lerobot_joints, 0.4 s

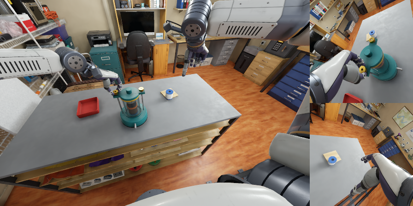R joints 139 47 -122 107 85 -94 99, 535 -300 332, 0 0 -100, 65 -76 0, 96, tips 15 -12 123, 24 105 124, 6 106 125, -10 40 66, -21 39 60. L joints 121 33 -122 95 114 -38 3, 587 68 231, -1 -1 -100, -64 77 0, 17, tips 15 -30 124, 24 -62 125, 7 -64 125, -9 -41 58, -21 -41 52. Torso joints 674. Base. Camera 128 -21 568, 68 -18 -71, -26 -97 0
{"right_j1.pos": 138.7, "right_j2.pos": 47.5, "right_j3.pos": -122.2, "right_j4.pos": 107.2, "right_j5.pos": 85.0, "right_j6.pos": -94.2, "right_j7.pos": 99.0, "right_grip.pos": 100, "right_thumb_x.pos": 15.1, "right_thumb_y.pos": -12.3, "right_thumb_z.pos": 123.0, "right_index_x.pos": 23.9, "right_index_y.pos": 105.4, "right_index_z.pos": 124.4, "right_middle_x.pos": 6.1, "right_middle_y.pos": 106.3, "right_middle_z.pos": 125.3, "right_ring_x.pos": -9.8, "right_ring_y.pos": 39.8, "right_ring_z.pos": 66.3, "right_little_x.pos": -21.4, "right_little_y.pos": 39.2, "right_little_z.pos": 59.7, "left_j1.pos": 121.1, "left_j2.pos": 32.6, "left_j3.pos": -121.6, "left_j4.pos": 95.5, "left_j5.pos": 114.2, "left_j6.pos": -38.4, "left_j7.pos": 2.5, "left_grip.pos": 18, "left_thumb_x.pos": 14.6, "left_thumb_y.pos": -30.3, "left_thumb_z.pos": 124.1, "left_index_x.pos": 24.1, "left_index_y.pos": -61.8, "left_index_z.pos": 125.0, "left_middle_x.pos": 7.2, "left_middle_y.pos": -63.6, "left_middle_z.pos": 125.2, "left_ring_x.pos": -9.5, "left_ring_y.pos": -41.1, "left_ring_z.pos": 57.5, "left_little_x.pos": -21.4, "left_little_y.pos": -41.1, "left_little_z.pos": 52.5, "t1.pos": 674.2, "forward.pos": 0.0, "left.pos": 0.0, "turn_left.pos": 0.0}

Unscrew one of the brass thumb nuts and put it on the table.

{"right_j1.pos": 138.7, "right_j2.pos": 47.4, "right_j3.pos": -122.2, "right_j4.pos": 107.3, "right_j5.pos": 85.0, "right_j6.pos": -94.2, "right_j7.pos": 99.2, "right_grip.pos": 100, "right_thumb_x.pos": 14.9, "right_thumb_y.pos": -12.0, "right_thumb_z.pos": 123.1, "right_index_x.pos": 23.5, "right_index_y.pos": 105.5, "right_index_z.pos": 124.3, "right_middle_x.pos": 6.1, "right_middle_y.pos": 106.3, "right_middle_z.pos": 125.3, "right_ring_x.pos": -9.9, "right_ring_y.pos": 40.0, "right_ring_z.pos": 67.0, "right_little_x.pos": -21.0, "right_little_y.pos": 39.4, "right_little_z.pos": 60.0, "left_j1.pos": 137.7, "left_j2.pos": 17.0, "left_j3.pos": -141.0, "left_j4.pos": 103.5, "left_j5.pos": 93.3, "left_j6.pos": -33.9, "left_j7.pos": 69.5, "left_grip.pos": 3, "left_thumb_x.pos": 17.8, "left_thumb_y.pos": -57.5, "left_thumb_z.pos": 113.4, "left_index_x.pos": 21.6, "left_index_y.pos": -49.0, "left_index_z.pos": 120.2, "left_middle_x.pos": 6.0, "left_middle_y.pos": -49.6, "left_middle_z.pos": 119.1, "left_ring_x.pos": -10.3, "left_ring_y.pos": -42.7, "left_ring_z.pos": 55.6, "left_little_x.pos": -21.4, "left_little_y.pos": -41.9, "left_little_z.pos": 50.7, "t1.pos": 674.4, "forward.pos": 0.0, "left.pos": 0.0, "turn_left.pos": 0.0}
